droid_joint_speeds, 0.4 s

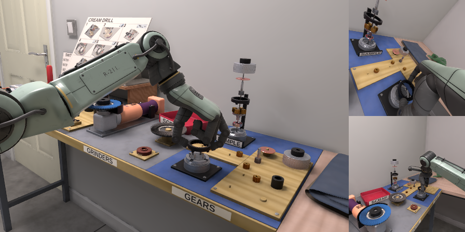R joints 14 4 109 -30 -90 50, 523 -205 53, 0 -1 -100, 34 -94 1, 33, tips 21 21 134, 21 92 135, 8 54 76, -13 51 68. Torso joints 746. Base. Camera -44 -458 324, 83 48 -30, 51 -86 5

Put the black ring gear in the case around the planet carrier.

[-0.01, 0.00, 0.00, 0.00, 0.00, 0.01, 0.85, 0.000, 0.000, 0.000, 0.000, 0.000, 0.000, 0.000, 0.000, 0.000, 0.000, 0.000, 0.000, 0.000, 0.000, 0.000, 0.000]
